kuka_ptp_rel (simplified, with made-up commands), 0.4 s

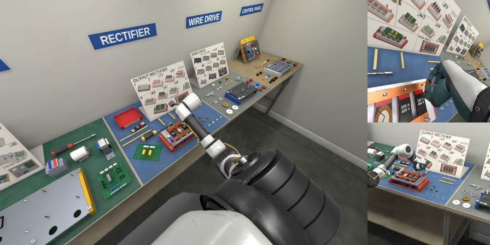R joints 15 26 91 2 -75 38, 506 -455 101, 3 -2 -100, 79 -62 4, 2, tips 18 34 106, 18 58 108, 7 43 65, -10 41 58, -21 40 53. Torso joints 447. Base. Head -39 48. Camera 53 -54 698, 52 -42 -75, -63 -77 0

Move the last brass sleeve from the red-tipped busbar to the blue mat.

PTP_REL {A1 3.18, A2 11.45, A3 -16.16, A4 21.37, A5 15.82, A6 -19.54}
GRIP(0.0)
SET_middle({middle_x 0.0, middle_y 2.1, middle_z -3.3})
SET_ring({ring_x -0.9, ring_y 1.0, ring_z -1.9})
SET_little({little_x -0.3, little_y 1.0, little_z -1.3})
